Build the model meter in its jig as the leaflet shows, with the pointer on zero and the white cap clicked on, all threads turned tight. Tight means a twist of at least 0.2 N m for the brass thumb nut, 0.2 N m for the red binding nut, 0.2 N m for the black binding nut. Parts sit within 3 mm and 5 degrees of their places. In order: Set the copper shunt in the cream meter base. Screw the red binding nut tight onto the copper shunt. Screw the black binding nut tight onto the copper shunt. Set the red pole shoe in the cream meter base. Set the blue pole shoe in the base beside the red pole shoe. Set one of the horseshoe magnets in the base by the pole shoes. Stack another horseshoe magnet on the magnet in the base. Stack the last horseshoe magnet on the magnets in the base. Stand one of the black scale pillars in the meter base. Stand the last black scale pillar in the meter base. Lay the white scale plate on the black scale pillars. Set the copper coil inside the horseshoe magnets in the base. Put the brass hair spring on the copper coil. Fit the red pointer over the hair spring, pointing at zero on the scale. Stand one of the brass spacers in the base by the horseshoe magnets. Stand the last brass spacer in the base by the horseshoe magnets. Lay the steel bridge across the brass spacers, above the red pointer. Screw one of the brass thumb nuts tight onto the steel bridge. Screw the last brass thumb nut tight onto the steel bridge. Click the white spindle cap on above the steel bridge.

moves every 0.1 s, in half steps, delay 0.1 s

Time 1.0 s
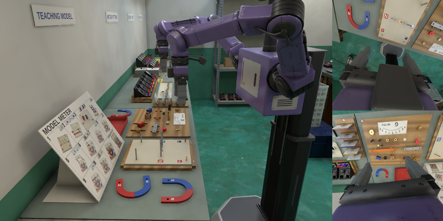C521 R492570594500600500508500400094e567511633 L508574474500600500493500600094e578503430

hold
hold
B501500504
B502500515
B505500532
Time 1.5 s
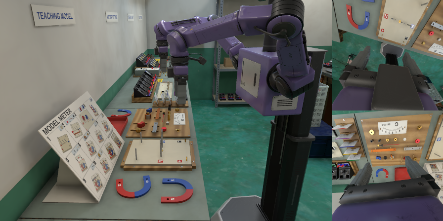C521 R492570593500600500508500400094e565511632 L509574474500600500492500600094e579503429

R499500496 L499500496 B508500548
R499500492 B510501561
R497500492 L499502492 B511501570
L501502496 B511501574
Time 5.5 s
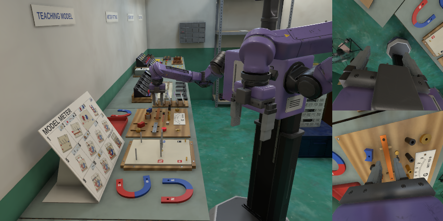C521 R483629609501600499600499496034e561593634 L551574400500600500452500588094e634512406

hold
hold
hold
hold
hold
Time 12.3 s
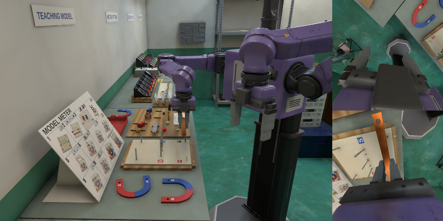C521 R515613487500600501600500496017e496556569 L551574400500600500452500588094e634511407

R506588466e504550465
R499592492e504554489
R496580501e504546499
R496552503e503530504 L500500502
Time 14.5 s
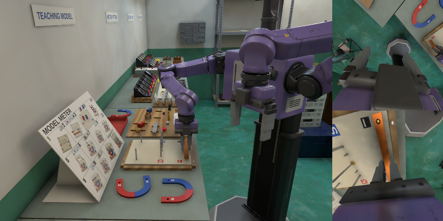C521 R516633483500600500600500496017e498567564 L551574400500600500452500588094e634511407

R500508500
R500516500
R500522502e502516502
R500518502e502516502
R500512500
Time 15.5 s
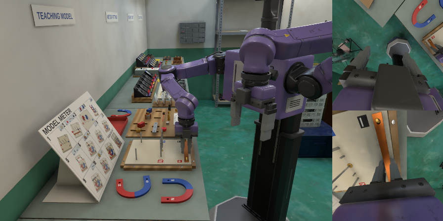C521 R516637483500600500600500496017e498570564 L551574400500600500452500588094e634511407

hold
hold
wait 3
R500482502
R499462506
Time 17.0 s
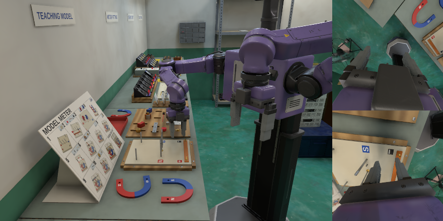C521 R506627508500600499595501532042e501566594 L551574400500600500452500588094e634511407

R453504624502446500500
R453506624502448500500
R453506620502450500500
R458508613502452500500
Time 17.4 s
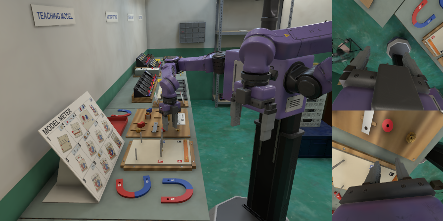C521 R498627528500600499581500559042e510563613 L551574400500600500452500588094e634511407

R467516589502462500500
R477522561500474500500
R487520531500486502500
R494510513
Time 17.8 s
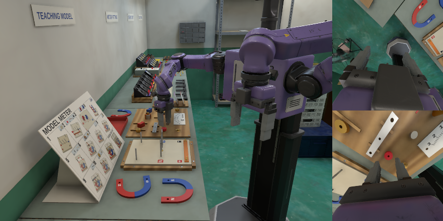C521 R492630543500600500566500575042e518562622 L551574401500600500452500588094e634511407

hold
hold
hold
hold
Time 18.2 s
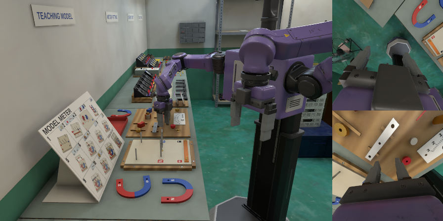C521 R492631544499600500565500576042e518562622 L551574400500600500452500588094e634511407

hold
R514502510500484500500
R531506523500464500500
R554512539500438500500
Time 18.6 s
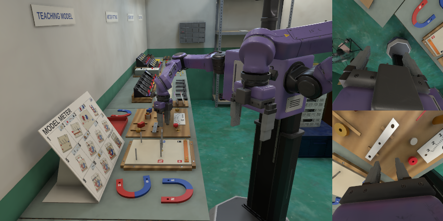C521 R493631544499600500562500579042e519561624 L551574400500600500452500588094e634511407

R565516547500426500500
R558526540500438498500
R538534528502460498500
R517532513502482500500
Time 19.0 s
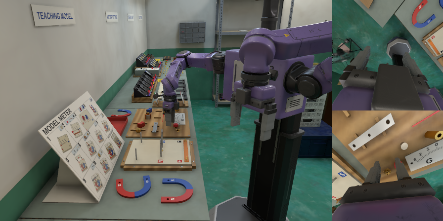C521 R502634551500600500529501596042e527560630 L551574401500600500452500588094e634511407

R505522503
R502516502500498500500
R502516502500500498460
R502516502498500498460
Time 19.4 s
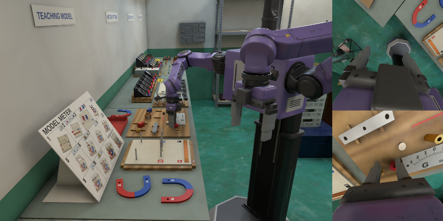C521 R503636552499600501523499597042e526560630 L551574400500600500452500588094e634511406

R500516500498502498462
R496502501500500500504
hold
hold
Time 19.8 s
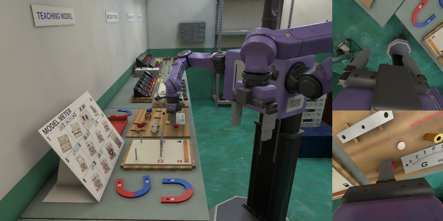C521 R504636552500600501523499597010e527560630 L551574400500600500452500588094e634511407

hold
hold
hold
R498490498498500500490
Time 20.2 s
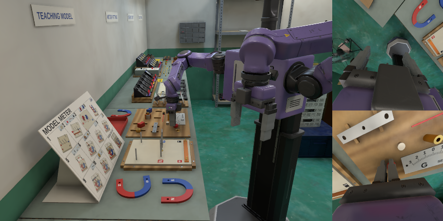C521 R504636553500600501523499597010e527560630 L551574400500600500452500588094e634511407

R500480498
R504474501
R513474504498502502540
R523482506500502500540
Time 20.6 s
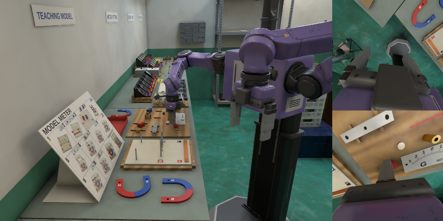C521 R504633553500600500523500597000e528559631 L551574400500600500452500588094e634511407

R528490507500500500540
R521498506500500500511
R511500504
hold
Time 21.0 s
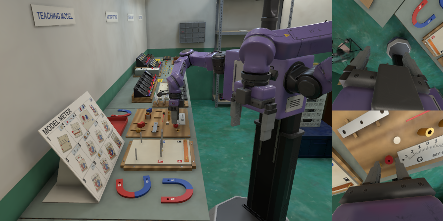C521 R508631554499600500523500597042e531558633 L551574400500600500452500588094e634511407

hold
hold
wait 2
R500512502
R499524504500498498500
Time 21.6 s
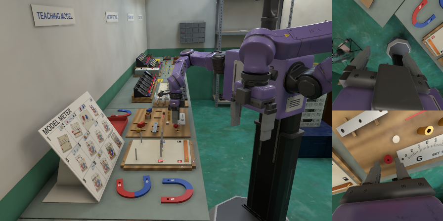C521 R508631554499600500523500597042e531558633 L551574400500600500452500588094e634511407

R499534504
R498534502
R500528500
R500518500
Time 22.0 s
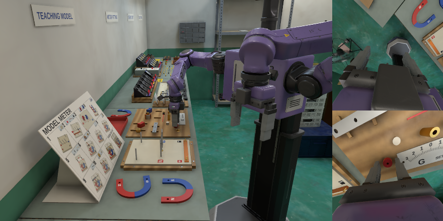C521 R508637554501600500522500597042e530559632 L551574400500600500452500588094e634511407

hold
hold
hold
R500500500500500500460
R500500500500500500460
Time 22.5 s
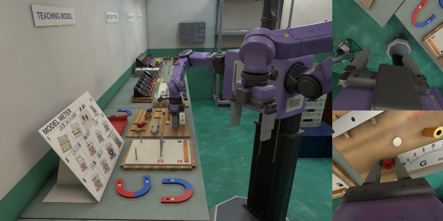C521 R508638554500600500522500597042e529559632 L551574400500600500452500588094e634511407

R500500500500500500460
R500500500500500500490
R500500500500500500490
R500500500500500500490
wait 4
R500480500
R501460494500498500500
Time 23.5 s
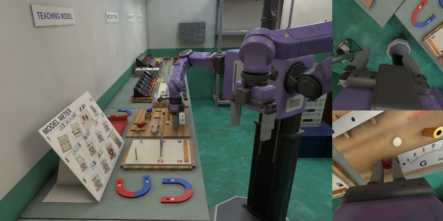C521 R508638554500600500522500597026e530559632 L551574400500600500452500588094e634511407

R502444467500484500500
R507442436500468500500
R507458403500452500500
R507476383500444500500
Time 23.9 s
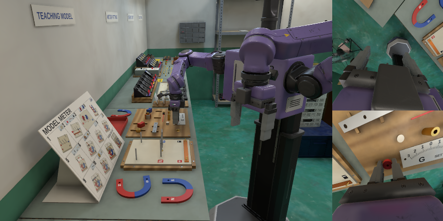C521 R508629548500600500512500599026e523560627 L551574401500600500452500588094e634511407

R509490370500438500500e396530387
R510494366500436500500e405530377
R512496366500436500500e418530371
R513494368498436500500
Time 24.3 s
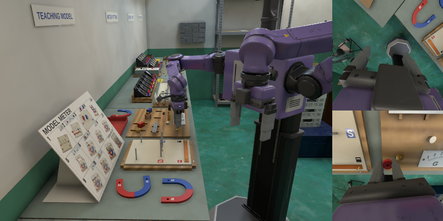C521 R510627527500600501476499597026e506564607 L551574400500600500452500588094e634511407

R511496368498436500500
R511494368498436500500
R510496366498436500500e471520363
R510496366498436500500e482522369
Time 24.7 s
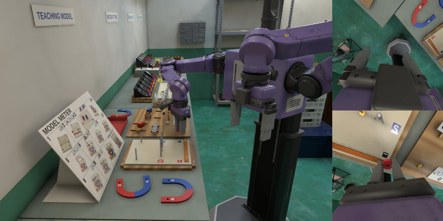C521 R512626505500600501442499581026e498567584 L551574400500600500452500588094e634511407

R511496368498436500500e495524369
R511496368498436500500e503516373
R509496370498438500500e514518376
R508498379498442500500e522516384
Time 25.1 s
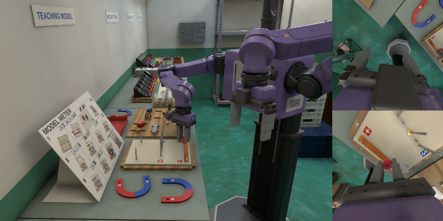C521 R514626482500600501416500554026e498570561 L551574400500600500452500588094e634511407

R505512406498454500500
R503524436498470500500
R501524469498484500500
hold
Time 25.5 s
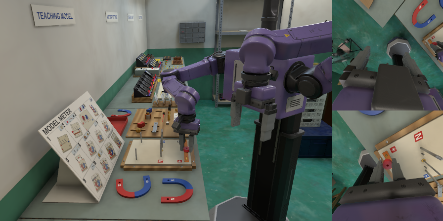C521 R515628467500600501405500531026e502573549 L551574400500600500452500588094e634511406

hold
hold
hold
hold
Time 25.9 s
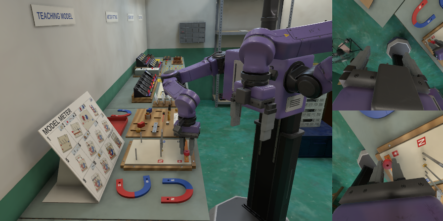C521 R515629466500600501405500530026e502573549 L551574400500600500452500588094e634511406

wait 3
R498506500
R498510500
R498514500
R498514500
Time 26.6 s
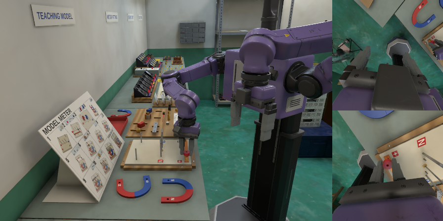C521 R515630466500600501405500530026e502574549 L551574400500600500452500588094e634511406

R500510500
hold
hold
R500500500
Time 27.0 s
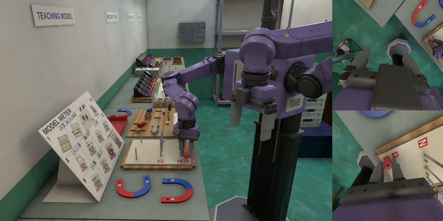C521 R515631466500600501405500530026e502574549 L551574400500600500452500588094e634511406

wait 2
R500504500
R500506500
R500510500
R500510500
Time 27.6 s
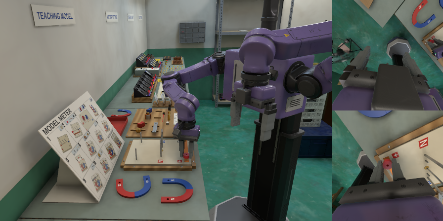C521 R515632466500600501405500530026e502575549 L551574400500600500452500588094e634511406

hold
hold
hold
R500502500500544500500e499500504
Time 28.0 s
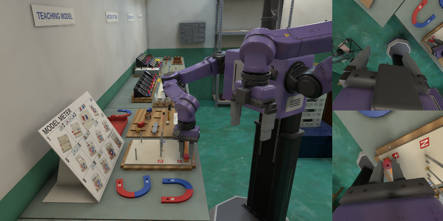C521 R515633466500600501405500530026e502575549 L551574400500600500452500588094e634511406

R500502500500590500500
R500502500500624500500e496484499
R500502500500634502500 L500500500
R500502500500636502500e496478499
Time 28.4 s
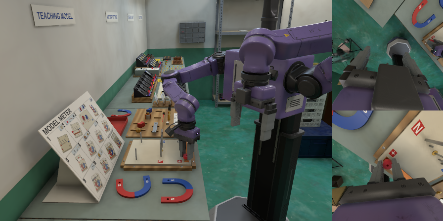C521 R515633466500600500437500578026e502573549 L551574400500600500452500588094e634511407

R500502500500638500500
R500502500500638500500e496476499
R500502500500636500500
R500502500500636502500e497472494
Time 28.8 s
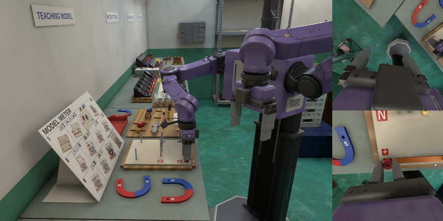C521 R515633466500600500512500599026e501568548 L551574401500600500452500588094e634511406

R500502500502636500500
R500502500502636500500e499472494
R500502500500636500500
R500502500500638500500e501474492
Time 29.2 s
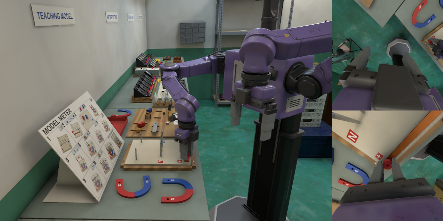C521 R515633466500600500579500561026e501563547 L551574401500600500452500588094e634511407

R500502500502638500500
R500502500502638500500e502470489
R500502500500636500500
R500502500500636500500e503474491
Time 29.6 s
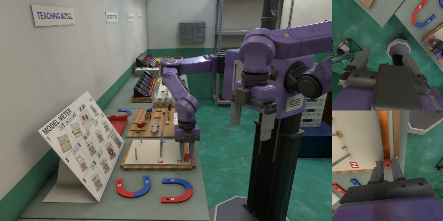C521 R515633466500600500599500485026e501557546 L551574401500600500452500588094e634511407

R500502500500636500500
R500502500500636500500e504472491
R500502500500636500500
R500502500500636500500e508464488
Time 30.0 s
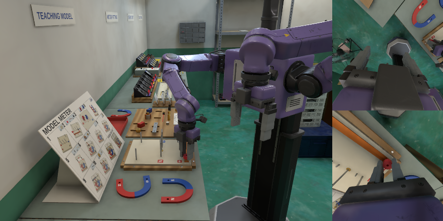C521 R515633466500600500559500419026e502551544 L551574401500600500452500588094e634511406

R500502500500638500500
R500502500500638500500e510466488
R500502500500630500500
R500502500500592500500
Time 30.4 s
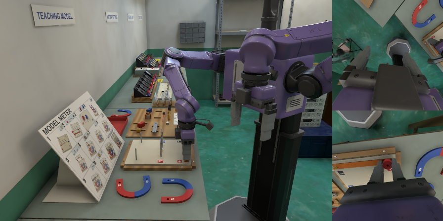C521 R515633466500600500484500401026e503545542 L551574400500600500452500588094e634511406

hold
R500502500500516500500
hold
hold
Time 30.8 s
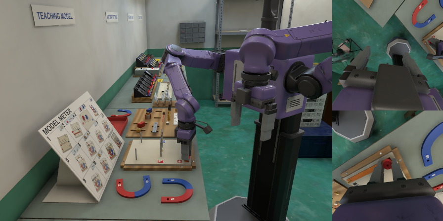C521 R515633466500600500462500407026e504542541 L551574400500600500452500588094e634511407

hold
R500502500500498500510
R500502500500498500508
hold
hold
